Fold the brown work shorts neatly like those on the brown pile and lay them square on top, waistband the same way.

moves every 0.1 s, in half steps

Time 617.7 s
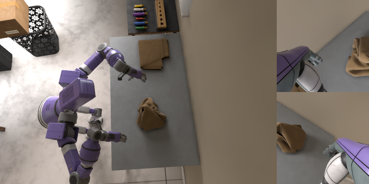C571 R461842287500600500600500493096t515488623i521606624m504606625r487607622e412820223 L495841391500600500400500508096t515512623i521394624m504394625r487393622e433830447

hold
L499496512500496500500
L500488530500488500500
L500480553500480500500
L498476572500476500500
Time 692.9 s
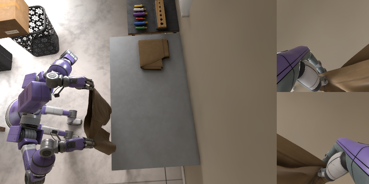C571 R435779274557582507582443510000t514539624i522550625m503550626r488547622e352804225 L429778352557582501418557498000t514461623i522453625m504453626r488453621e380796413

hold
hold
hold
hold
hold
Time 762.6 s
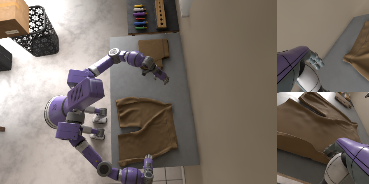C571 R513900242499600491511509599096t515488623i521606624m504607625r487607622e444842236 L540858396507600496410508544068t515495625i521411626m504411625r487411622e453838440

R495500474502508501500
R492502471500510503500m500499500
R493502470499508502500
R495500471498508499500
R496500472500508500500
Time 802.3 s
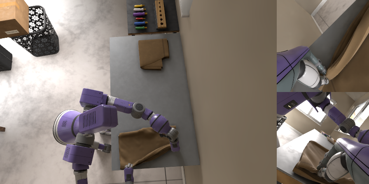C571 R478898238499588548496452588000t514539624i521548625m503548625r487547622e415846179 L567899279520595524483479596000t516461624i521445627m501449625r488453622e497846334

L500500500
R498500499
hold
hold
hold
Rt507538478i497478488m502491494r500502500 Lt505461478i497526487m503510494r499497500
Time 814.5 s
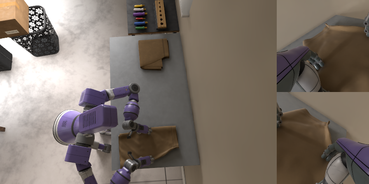C571 R511901253502599510599496514070t515504624i521589625m504590625r487590622e439848186 L508901301504599490400504499069t515495624i521411625m504410625r488410622e486867380

L500508500t501501500
R500508500
R500508500 L500508500
Rm499500501
Lm500500501
L500508500500500500500
Lt500501501
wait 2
Rr500501499 Lm499500500
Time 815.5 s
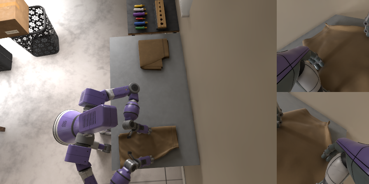C571 R511901254502599510599496514070t515504624i521589625m504589626r487590622e439848186 L508902301503599489400503499069t515495625i521411625m504411626r488410622e486867380

Rt500505500i500495500m500495500r500496500 Lt500498500i500506500m500505500r500504500
Rr500495500
Rr500495500 L498508499i500506500m500505500r500504500
Rt500505500i500495500m500495500r500495500 Li500505500m500505499r500504500
Rt500506500m500495500r500495500 Lt500497500i500505500m500505500r500505500
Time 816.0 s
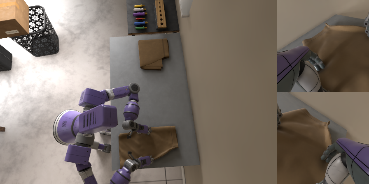C571 R511902254502599510599496514063t515506624i521582625m504585626r487583622e439848186 L508902301503599489400503499062t515495625i521419625m504417625r488416622e486867380

Ri500495500m500495500r500495500 Li500505500m500505500
R500510500t500506500i500495500m500495500r500495500 Li500505500m500505500r500505500
Rt500506500i500495500m500495500r500495500 Lt500496500i500505500m500505500r500505500
R500508500i500495500m500495500r500495500 Li500505500m500505500r500505500
Ri500495500m500495500r500495500 Li500505500m500505500r500505500
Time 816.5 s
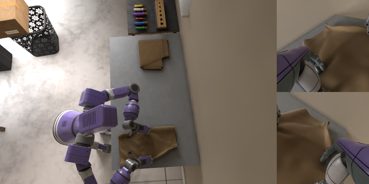C571 R511902254502599510599496514055t515507624i521575626m504580626r487576622e439848186 L508902301503599489400503499055t515494625i521426625m504422625r488423622e486867380

Rt500507501i500495500m500494500r500495500 Lt500495500i500505500m500505500r500506500
Ri500495500r500495500 Li500505500m500505500r500506499
Ri500494500m500494500r500495500 Li500505500m500505500r500506499
Rt501505500i500494500m500494500r500495500 Lt500494500i500505500m500505500r499505500
Ri500494500m500494500r500495500 Li500505500m500506500r499504500
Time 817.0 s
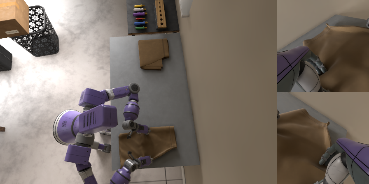C571 R511901254502599510599497514046t515508625i521566626m504573626r487568622e439848186 L508902301503599489400503499047t515493624i521433626m504427626r487431622e486867380

Ri500494500m500494500r500495500 Lt500494500i500505500m500506500r500505500
Rt500507500i500494500m500494500r500495500 Lt500493500i500506500m500506500r500505500
R498508499i500494500m500494500r500494500 Lt501492500i500506500m500506500r500505500
Rt500508500i500494500m500494500r500494500 L500510500t501492500i500507500m500506500r500505500
Rt500508500i500493500m500494500r500494500 Lt500492500i500507499m500506499r500505500
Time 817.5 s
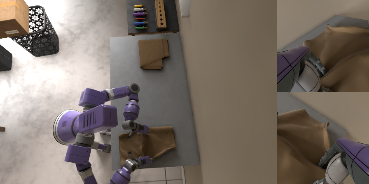C571 R511901254502599510599496514035t515511625i521557626m504566626r487560622e439848186 L508902301504599489400504499036t515489624i521441626m504435626r487439622e486867380

Rt500509500i500493500m500494500r500494500 L500508500t500492500i500507499m500506499r500505500
Rt500509499i500493499m500494499r500494500 Lt500491500i500507500m500506500r500505500
Rt500510499i500493498m500494499r500494500 Lt500491500r500505500
Rt500510500m500494500r500494499 Lt500490500i500507499m500505500r500505500
Rt500509500i500497499m500495500r501493499 Lt500496499i500506498m500506499r500505500
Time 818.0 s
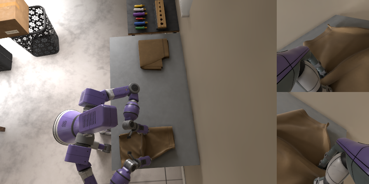C571 R511901254502599510599496514021t515518625i521548625m504560626r487552622e439848186 L508901301503599489400503499023t515483625i521449626m504441626r487446622e486867380

Rt500503500m500495500 Lm500506500r500506500
R501510498m500494500 Lt500498500m500506500r500506500
Rm500494500 Lm500505499
Rt500508499i500501500m500499499 L500510500t501487499i499503499m500503499
R498508499t501526495i499492497m500495497 Lt502468492i498513494m500508496
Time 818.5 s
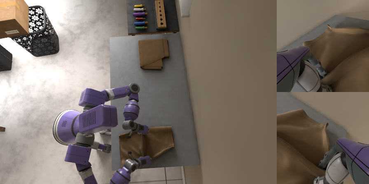C571 R511901254502599510599496514016t515520625i521547624m504555625r488547621e439848186 L508902301504599489400503499015t515480625i521453624m504447625r487452622e486867380

Rt503542486i498483491m500490494 L500508500t505453483i497522488m500512494
R500508500t505548477i497476486m501487493 Lt505454479i496524486m501514493
Rt506544478i497475485m501489495 Lt504456479m501511495
R501508498i497475485r500499500 Lt505456478m502512494
Rt506543478m500489495 Lm502513494
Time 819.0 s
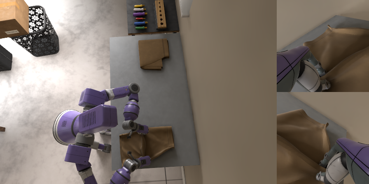C571 R511901254502599511599496514003t515530623i521547624m504549623r487548622e439848186 L508901300504599489400504499002t516471624i521454624m505453624r487452622e486867380

R501510498 Lt505455477
Rt506544477m501488494 Lm501513493
Rm503488494 L499510502
Lt505454476
R501508498
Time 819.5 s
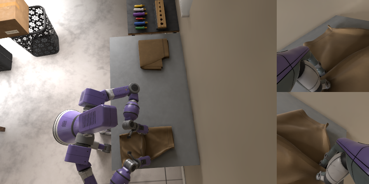C571 R511901254502599511599496514002t515530623i521547625m504548624r487548622e439848186 L508901301504599489400504499002t516471624i521454624m504454625r487452622e486867380

L500508500
Rm501488493
Rt507544477 L500510500
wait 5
R501500498 L499502502
R501492498 L499492502
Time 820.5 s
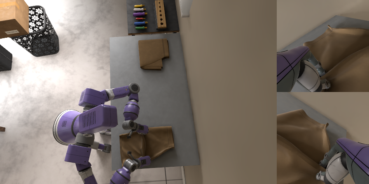C571 R511901254502599511599496514002t515531623i521547625m505548624r487549623e439848186 L508901301504599489400504499002t516470624i521453624m504454625r487452622e486867380

R501478498 L500478500
R501464498t506544477m500487493 L500466500
R501460498 L500460500
R501460498 L502458501
R500458500 L500458500
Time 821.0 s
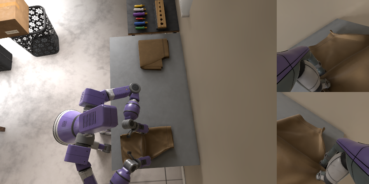C571 R511894253502599511599496514002t515531624i521548625m505549625r487549623e439845185 L508894301503599489400503499001t516470624i521453625m504454625r487452622e488864379

R500458500 L500460500e514474495
R500458500 L500458500e517462498
R501460498 L500460500e517454501
R501470498 L500468500e513460503
R500480500 L500480500e508472503
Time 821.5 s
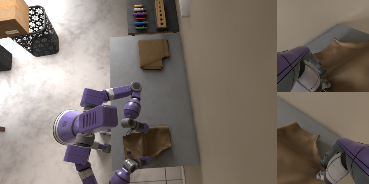C571 R511882253502599510599496514002t515531624i521548625m505549625r487549623e439840185 L508882301504599489400504499001t516470624i521453625m504454625r487452622e492854378

R500490500 L500490500i496526485e504486501
R500496500
hold
hold
hold
R500486500 L502488501e504482505
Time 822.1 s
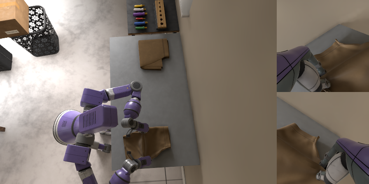C571 R511881253502599511599496514002t515531624i521548625m505549625r487549623e439840185 L508881301503599489400503499001t516470624i521453625m504454625r487452622e492852378

R503472500 L502474501e508458506
R503460500 L504460501e509446505
R503456500t506544476 L504456501e508444506
R506450499 L506450502e505440506
R507446500500502500500 L509446502500502500500e502438507
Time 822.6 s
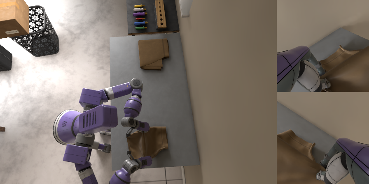C571 R512871253502599511599496514002t515531624i521548625m505549625r487549623e441836185 L509871301504599489400503499001t516470624i521453625m504454625r487452622e494839379

R509444502 L512444501e498432506
R510442503500502500500 L513442503500502500500e495438506
R513440503 L515438504e494450508
R513440503498502499500 L518438503498502499500
R515442504500504497500 L522440504500504497500
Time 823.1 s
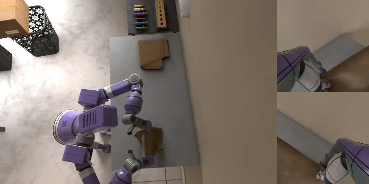C571 R515855254503599510599496512002t515531624i521548625m505549625r487549623e445829188 L513855301504599489400504501001t516470624i521453625m504454625r487452622e493825381

R518442503 L525444504501504498500
R520444503500504497500 L526444505501504498500
R520450503500506497500e519470515 L529448505500506497500e497490500
R522452504500506497500 L532452507500506497500e494480505
R522456507500506497500 L532458507500506497500
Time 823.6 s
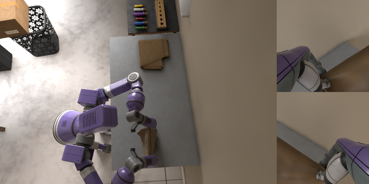C571 R521841255506599510600494508002t515531624i521548625m505549625r487549623e451823192 L521841303505599489400506506001t517470624i521453625m504454625r487452622e492819381

R524460506500506497500 L535458507498506496500
R526462505500508497500 L538462506498508496500
R528470506501508496500 L538470506501508496500
R527474508499508494500 L538474506501508496500
R525476507498508496500 L541476506499508494500
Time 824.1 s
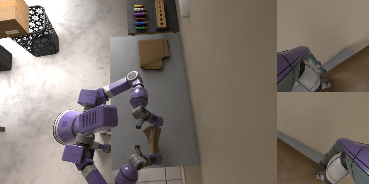C571 R528831257510599510600490501002t514531624i521548625m505549625r487549623e456818197 L531832304507599488401509513001t517470624i521453625m504454625r487452622e491817382

R525480507500508497500 L540480508498508496500
R525484507501506496500 L538486506500506497500
R525488507501506496500 L535488507500506497500
R524490506500506497500 L534490506499506494500
R521492506500506497500 L531492506498506496500
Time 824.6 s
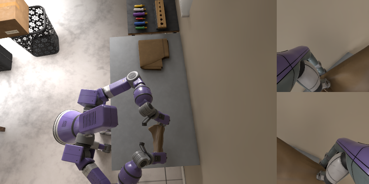C571 R535827258513599510599488494002t514531624i521548625m505549625r487549623e461816202 L541828306510599487403512519001t517470624i521453625m504454625r487452622e492817382

R516496505500506497500 L526494505500506497500
R513496503500506497500 L520496503
L512498501500502497500
R502498501
R500500500
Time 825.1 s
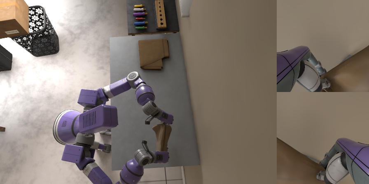C571 R538827259515599509599486491002t514531624i521548625m505549625r487549623e463815204 L545827307511598486403514522001t517470624i521453625m504454625r487452622e492818381

hold
hold
hold
hold
hold
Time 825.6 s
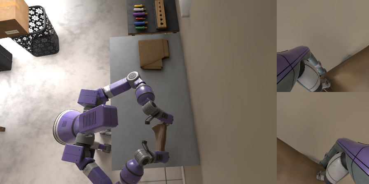C571 R538827259515598509599486491002t514531624i521548625m505549625r487549623e463815204 L545827307511598486403514522001t517470624i521452625m504454625r487452622e492818382

hold
hold
hold
hold
hold
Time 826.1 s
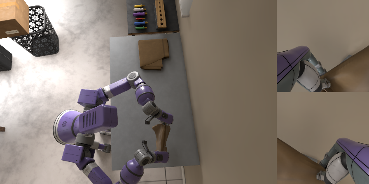C571 R538827259515598509599486491002t514531624i521548625m505549625r487549623e463815204 L545827307511598486403514522001t517469624i521452625m504454625r487452622e492818382

hold
hold
hold
hold
hold
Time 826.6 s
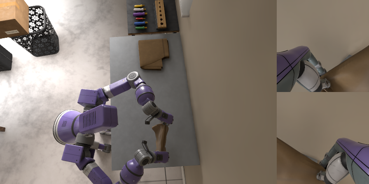C571 R538827259515598509599486491002t514531624i521548625m505549625r487549623e463815204 L545827307511598486403514522001t517469624i521452625m504454625r487452622e492818382

hold
hold
hold
hold
hold
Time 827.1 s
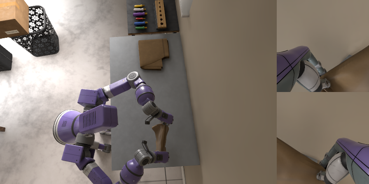C571 R538827259515598509599486491002t514531624i521548625m505549625r487549623e463815204 L545827307511598486403514522001t517469624i521452625m504454625r487452622e492818382

hold
hold
hold
hold
B500501500
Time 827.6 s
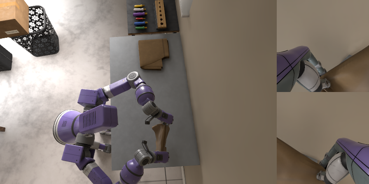C571 R538827259515598509599486491002t514531624i521548625m505549625r487549623e463815204 L545827307511598486403514522001t517469624i521452625m504454625r487452622e492818382

B499503501
B499505501
B499508501
B499510502
B498511503
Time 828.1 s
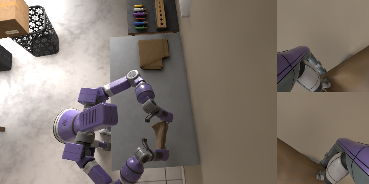C571 R538827262515598509599486491002t514531624i521548625m505549625r487549623e463815208 L545827310511598486403514522001t517469624i521452625m504454625r487452622e492818385

B498513503
B497516503
B497518503
B497520504
B496522504
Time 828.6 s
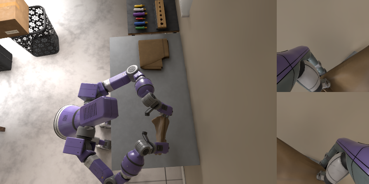C571 R538827274515598509599486493002t514531624i521548625m505549625r487549623e464815218 L545827321512598487403514520001t517469624i521452625m504454625r487452622e491818395

B496523505
B496525505
B496527505
B495529505
B495530506
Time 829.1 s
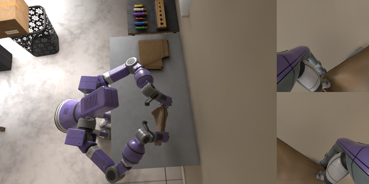C571 R539827290514598510599486494002t514531624i521548625m505549625r487549623e466815233 L545827338512598487403514519001t517469624i521452625m504454625r487452622e489818411

B494532507
B494533507
B494535507
B494535507
B494536507
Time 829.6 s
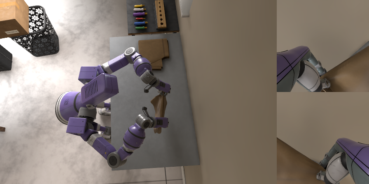C571 R539827310514598510599486497002t514531624i521548625m505549625r487549623e467815253 L544827358512598487402514516001t517469624i521452625m504454625r487452622e486818432

B494537507
B494538507
B494539508
B493540508
B493541508
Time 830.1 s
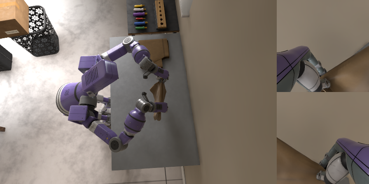C571 R539827337514598510599486500002t514531624i521548625m505549625r487549623e468815276 L542827385512598487402514513001t517469624i521452625m504454625r487452622e482818455

B493541508
B493541508
B493540508
B493540508
B493541508
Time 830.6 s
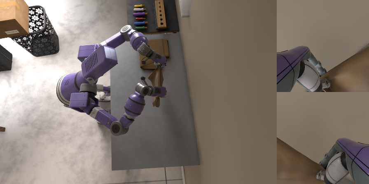C571 R537827364514598511599486503002t514531624i521548625m505549625r487549623e469815301 L539827412513598488402514510001t517469624i521452625m504454625r487452622e477818480

B493541508
B493540508
B493540508
B493540508
B494538508
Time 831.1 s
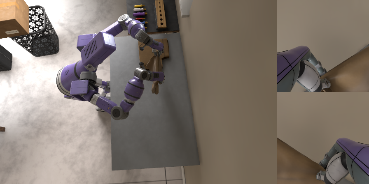C571 R535827391513598511599486506002t514531624i521548625m505549625r487549623e469815325 L535827439513598488401514507001t517469624i521452625m504454625r487452622e471818505

B494537508
B494537507
B494537507
B494535507
B494533507
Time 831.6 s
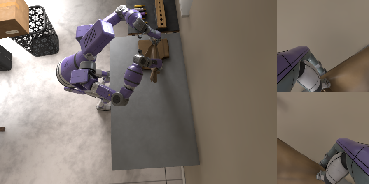C571 R532827415513599511599486508002t515531624i521548625m505549625r487549623e468815347 L531827463513598488401514505001t517469624i521452625m504454625r487452622e465818527

B494532506
B495531506
B495530506
B495528506
B496526505
